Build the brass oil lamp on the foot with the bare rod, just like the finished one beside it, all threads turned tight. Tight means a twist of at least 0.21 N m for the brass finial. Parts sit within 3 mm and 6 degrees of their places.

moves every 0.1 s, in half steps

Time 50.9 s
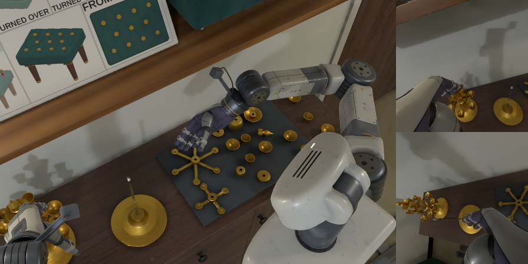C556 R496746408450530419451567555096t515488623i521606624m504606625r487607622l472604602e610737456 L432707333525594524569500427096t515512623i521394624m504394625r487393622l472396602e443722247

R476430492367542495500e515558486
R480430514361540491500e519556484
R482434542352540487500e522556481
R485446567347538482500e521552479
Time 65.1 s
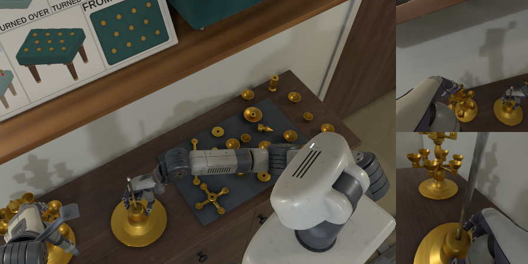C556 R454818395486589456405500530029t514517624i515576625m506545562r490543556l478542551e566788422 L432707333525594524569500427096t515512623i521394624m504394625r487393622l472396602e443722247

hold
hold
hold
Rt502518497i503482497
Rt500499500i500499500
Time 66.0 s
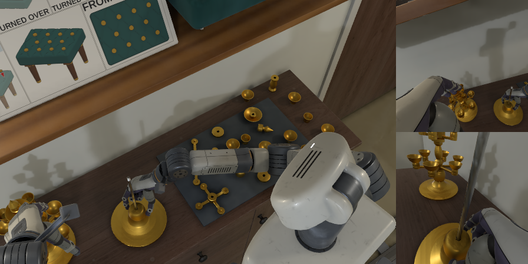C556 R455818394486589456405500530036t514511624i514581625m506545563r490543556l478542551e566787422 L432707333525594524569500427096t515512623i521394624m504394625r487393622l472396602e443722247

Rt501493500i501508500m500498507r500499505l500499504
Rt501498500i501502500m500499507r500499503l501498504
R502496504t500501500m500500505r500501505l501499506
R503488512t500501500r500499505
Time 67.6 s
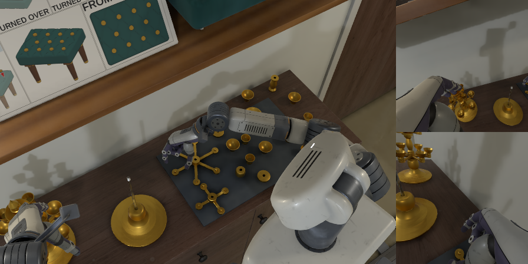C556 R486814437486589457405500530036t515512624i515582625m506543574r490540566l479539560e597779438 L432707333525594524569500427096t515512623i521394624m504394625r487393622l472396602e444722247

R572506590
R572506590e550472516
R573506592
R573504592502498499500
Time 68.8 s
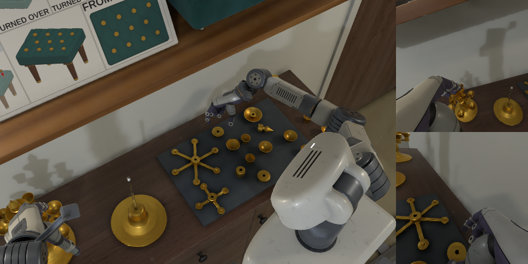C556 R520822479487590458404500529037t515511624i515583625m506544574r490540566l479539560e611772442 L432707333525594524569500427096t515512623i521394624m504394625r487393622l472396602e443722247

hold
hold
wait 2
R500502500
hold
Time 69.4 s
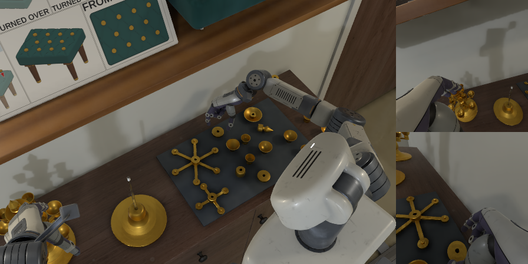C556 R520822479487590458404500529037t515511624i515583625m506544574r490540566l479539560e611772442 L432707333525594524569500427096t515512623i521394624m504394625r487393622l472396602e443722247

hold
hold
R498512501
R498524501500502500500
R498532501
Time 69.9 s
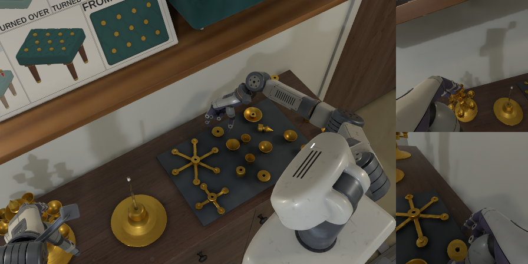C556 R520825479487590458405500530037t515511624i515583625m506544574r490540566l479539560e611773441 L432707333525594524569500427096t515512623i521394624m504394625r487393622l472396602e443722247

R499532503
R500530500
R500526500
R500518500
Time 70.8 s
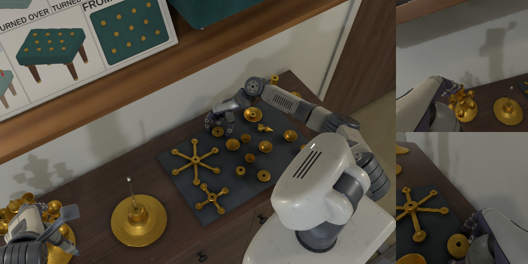C556 R519832479487590458405500530037t516511624i515583625m506544574r490540566l479539560e608775440 L432707333525594524569500427096t515512623i521394624m504394625r487393622l472396602e443722247

hold
Ri500495500
Rt499505500i500495500
Ri500495500
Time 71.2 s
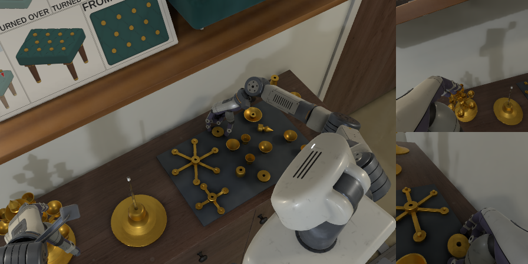C556 R520831479487590458405500530031t516514625i515577625m506544574r490540566l479539560e608775440 L432707333525594524569500427096t515512623i521394624m504394625r487393622l472396602e443722247

Rt499504500
Rt499499500i500495500
hold
Ri500496500
Ri500495500
Rt499500500
Ri500495500
Rt499505499i500497499
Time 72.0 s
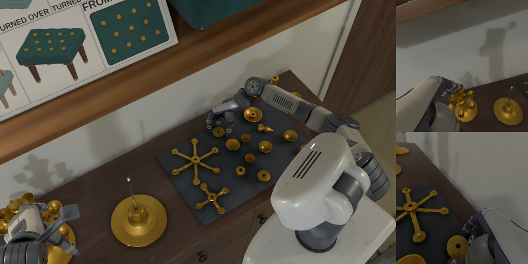C556 R519831479487590458405500530028t516514625i515570626m506543574r490540566l479539560e608775440 L432707333525594524569500427096t515512623i521394624m504394625r487393622l472396602e443722247

Rt500510499i501492498m500500498r500500498l500500498
Rt500515498i501488497m500500497r500500497l501500497
Ri501488497m500500497r500500497
R500502500t499514498i501488497m500500497r500500497l501501497
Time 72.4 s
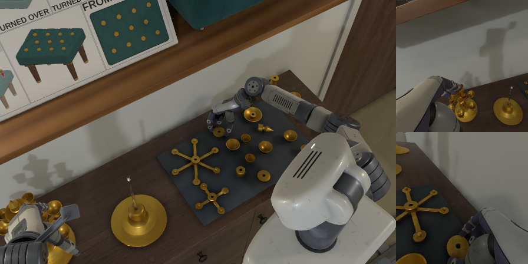C556 R520832479487590458405500530025t516516624i515569625m506544571r490540563l479539557e608775440 L432707333525594524569500427096t515512623i521394624m504394625r487393622l472396602e443722247

R500494500m500500497r500500497
R499480498m500500497r500500497l500500498
R496456495t500512499i501490498m500500497r500500497l500500498
R489438485t501508499i501494499m500500497l500500498
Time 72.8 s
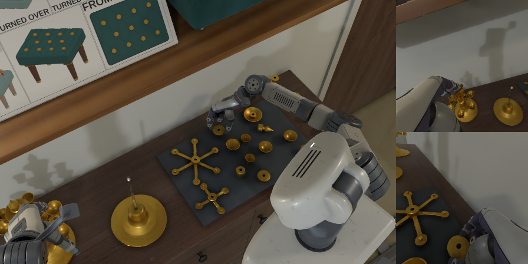C556 R519826478487590458405500530025t515516624i515569625m506544567r490540560l479540554e610774440 L432707333525594524569500427096t515512623i521394624m504394625r487393622l472396602e443722247

R473430466t501507499m500500497r500501498l500501498e517476512
R456432446t501508499i501492499
R443432432t501510499i501491498m500501498r500501498l500501499
R437434424t501511499i501489498m500501498l500501499
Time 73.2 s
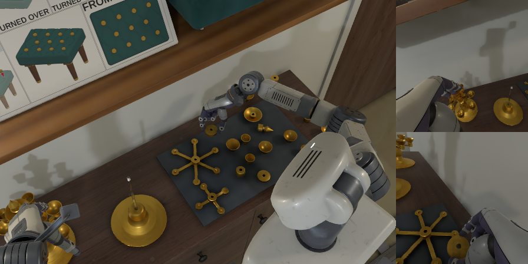C556 R510813468487590458405500530026t515516624i515569625m506544564r490541558l479541552e612771442 L432707333525594524569500427096t515512623i521394624m504394625r487393622l472396602e444721247

R436434422500500500500t502512498i502488497r499501498l500501499
R438436421t502514498i502487497l500501499
R439436423r499501499
R437434424t501513498r500502499
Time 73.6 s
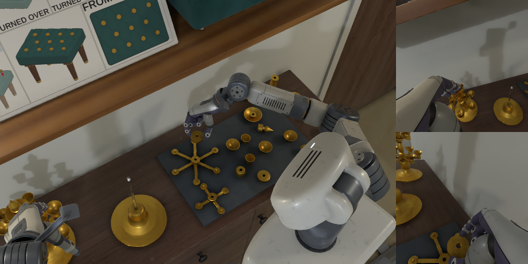C556 R498801452487590458405500530025t516517624i515569625m506545563r490542556l478542551e607770444 L432707333525594524569500427096t515512623i521394624m504394625r487393622l472396602e444721247

R436436422
R436434422
R439436423
R437434424
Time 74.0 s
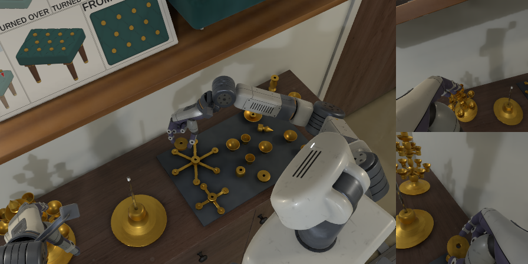C556 R486788437487590458405500530025t516516624i515569625m506545563r490543556l478542551e596769445 L432707333525594524569500427096t515512623i521394624m504394625r487393622l472396602e444721247

R439436423
R438436421
R439434423e416476500
R437434424
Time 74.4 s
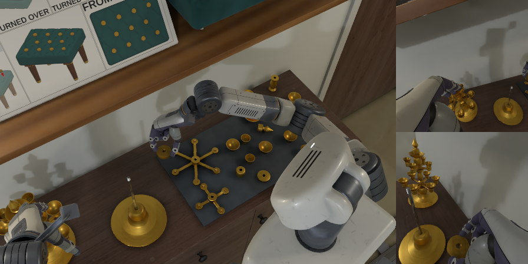C556 R473775422487590458405500530025t516516624i515569625m506545563r490543556l478542551e581766445 L432707333525594523569500427096t515512623i521394624m504394625r487393622l472396602e443721247

R437434424
R436436422
R440438425
R444442429
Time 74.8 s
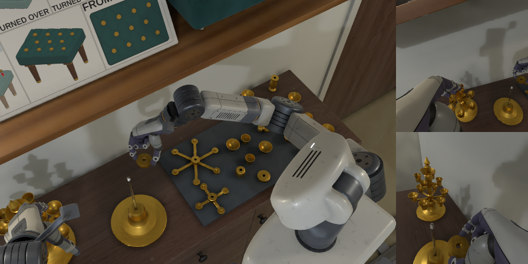C556 R461763407487590458405500530025t516516624i515569625m506545563r490543556l478542551e563760443 L432707333525594524569500427096t515512623i521394624m504394625r487393622l472396602e443722247

R457456447
R473470466
R488484484
hold
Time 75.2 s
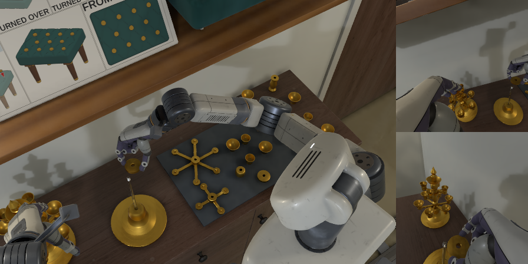C556 R456758401487590458405500530025t516516624i515569625m506545563r490543556l478542551e554756440 L432707333525594524569500427096t515512623i521394624m504394625r487393622l472396602e443722247

hold
hold
hold
R497500495
R495500489
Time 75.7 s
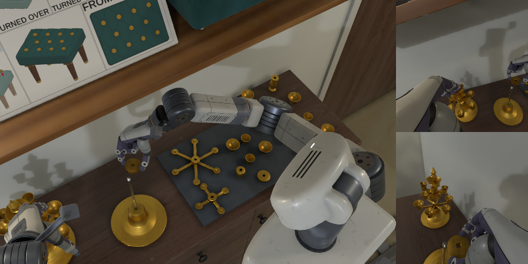C556 R456758400487590458405500530025t516516624i515569625m506545563r490543556l478542551e554756440 L432707333525594524569500427096t515512623i521394624m504394625r487393622l472396602e444722247

R491500480
R487500473503500501500
R488502470
R490504474
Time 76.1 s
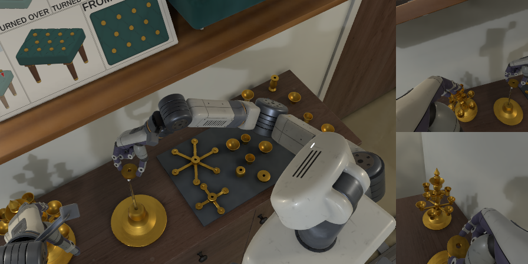C556 R454758396486590459405499530025t516516624i515569625m506545563r490543556l478542551e551756438 L432707333525594524569500427096t515512623i521394624m504394625r487393622l472396602e444722247

R494508483
R497512493
R500514500
R500514500
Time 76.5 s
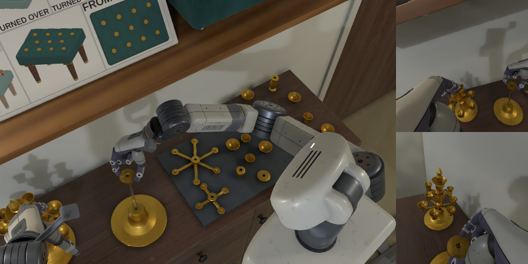C556 R453760394487590459405499530025t516516624i515569625m506545563r490543556l478542551e550757437 L432707333525594524569500427096t515512623i521394624m504394625r487393622l472396602e443722247

R500510500
R500506500
hold
hold
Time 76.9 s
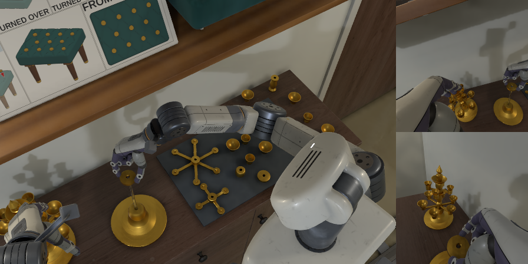C556 R453762394486590459405499530025t516516624i515569625m506545563r490543556l478542551e550758437 L432707333525594524569500427096t515512623i521394624m504394625r487393622l472396602e444722247

hold
R500512500
R500528500
R500554500
R500574500
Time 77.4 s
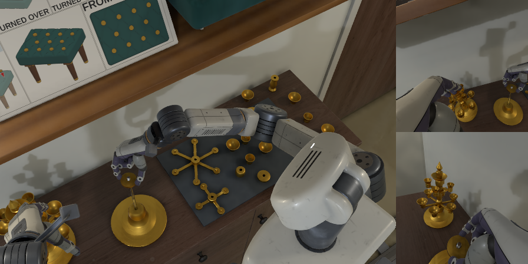C556 R453767394486590459405499530025t516516624i515569625m506545563r490543556l478542551e552761436 L432707333525594524569500427096t515512623i521394624m504394625r487393622l472396602e444722247

R500592500e530544492
R500598500e531544490
R500600500e530544488
R500598500
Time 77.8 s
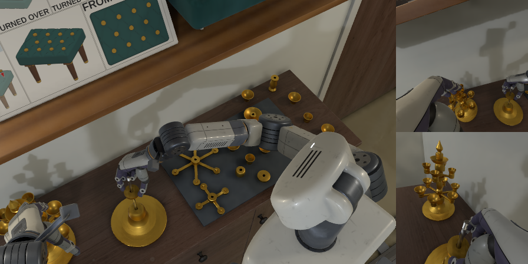C556 R453785394487590459404499530025t516516624i515569625m506545563r490543556l478542551e557770434 L432707333525594524569500427096t515512623i521394624m504394625r487393622l472396602e444721247

R500600500
R502596499
R502584499501500502500
R500564500
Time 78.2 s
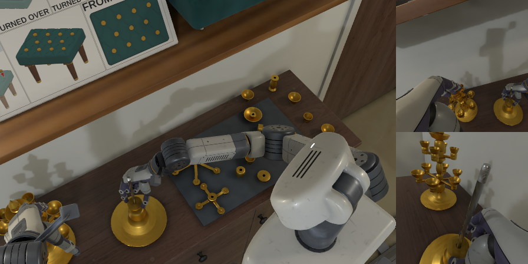C556 R453804394486590459404499530025t516516624i515569625m506545563r490543556l478542551e561778430 L432707333525594524569500427096t515512623i521394624m504394625r487393622l472396602e443722247

R500540500
R500520500
hold
Rt500513498
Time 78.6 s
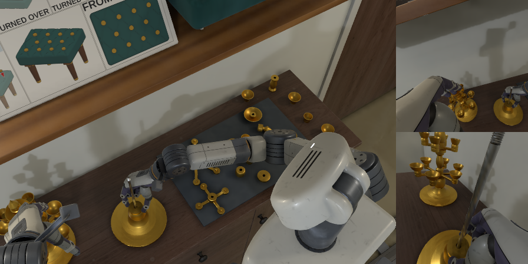C556 R453809394486590459404498530025t516516624i515569625m506545563r490543556l478542551e563780429 L432707333525594524569500427096t515512623i521394624m504394625r487393622l472396602e443722247

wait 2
R500502500t500507500i501494499
Rt501500500i500499500
Rt500498500i500502500
Rt500496500i500504500
Rt499490500i500514500m500499503r500499502l500499501
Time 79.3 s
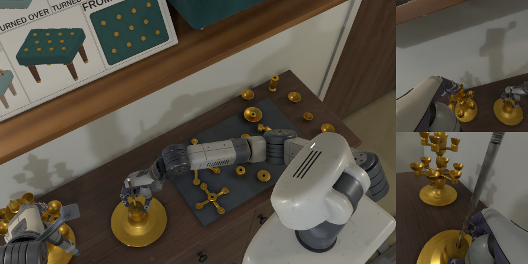C556 R453810394486590459404499530029t516514624i515571625m506545563r490543556l478542551e563780429 L432707333525594524569500427096t515512623i521394624m504394625r487393622l472396602e443722247

Ri500514500m500500506r500496504l501498505
Rt499498500i500510500m500499507r500499505l500499503
Ri500503500m500500506r500499503l501498505
R502494504m500500505r500501504l500499504
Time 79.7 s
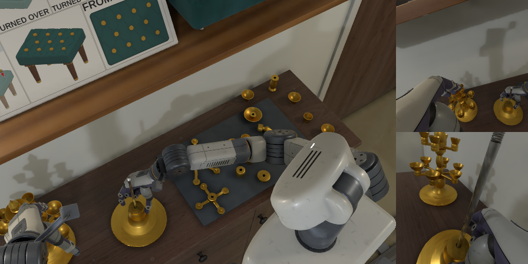C556 R453810394486590459404499530041t515508625i515584626m506544571r490541561l478540555e563780429 L432707333525594524569500427096t515512623i521394624m504394625r487393622l472396602e443722247

R503488512
R510478526m500500502r500501503
R517470541500504500500r500500502l501500501
R534476557499512498500t500504500i500496500r500499503l501500501
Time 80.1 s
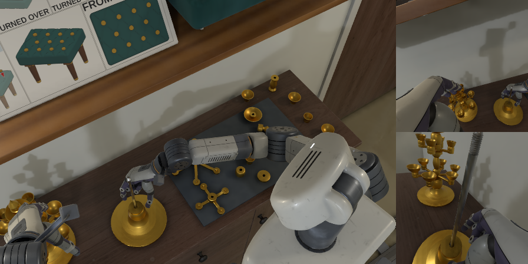C556 R455806398486590459405499530040t515509625i515584626m506544574r490542564l478539559e565778431 L432707333525594524569500427096t515512623i521394624m504394625r487393622l472396602e443722247

R555494569499522498500e566498531
R573514578499530498500t500504500i500496500r500499501
R579520582500534500500t500503500i500495500
R582522583498534501500t500503500i500495500
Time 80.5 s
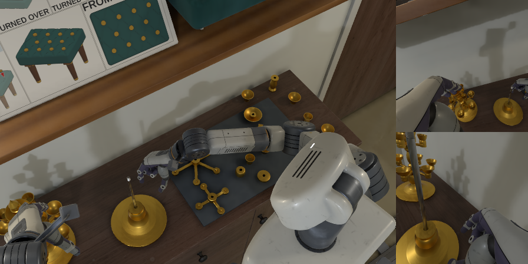C556 R467807413479590462412499547033t515513625i515579626m506544574r490540566l479539559e579779436 L432707333525594524569500427096t515512623i521394624m504394625r487393622l472396602e443722247

R579524582500534500500t500503500
R579524582500536500500t500499500
R578524580500534500500t500505499i501494499m500500499r500500499
R581524581499534498500t500502500i500499500m500500501r499500500e586492503
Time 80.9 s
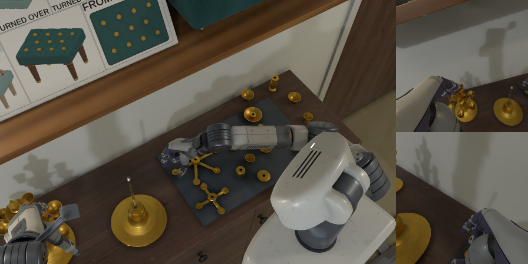C556 R482811429470590468425499567029t515515624i515575625m506544574r490540566l479539559e598781437 L432707333525594524569500427096t515512623i521394624m504394625r487393622l472396602e443722247

R579522582499534498500t500504499i500496499m499500500r500500499e580488501
R572524576500534500500t499500500i500503500m500500501r500500501e572490497
R565532567500530500500
R546538545499520498500t500499500
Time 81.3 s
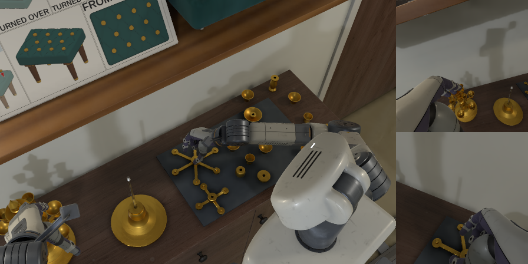C556 R495815443465590474440500580025t515519624i515574625m506544574r490540566l479539559e612779436 L432707333525594524569500427096t515512623i521394624m504394625r487393622l472396602e443722247

R523540525
R506534508
hold
R499506498
